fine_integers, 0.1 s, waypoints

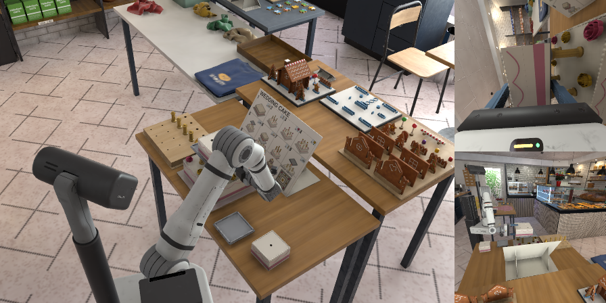R 515 -337 217, 95 32 -5, -5 -1 -100, 86. Base. Camera -675 13 1330, 73 -20 -66, -26 -97 1
51515,-33674,21691,-13852,10049,-9455,8590,0,0,0

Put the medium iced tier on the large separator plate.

51489,-33650,21781,-13807,9985,-9506,8590,43,0,4
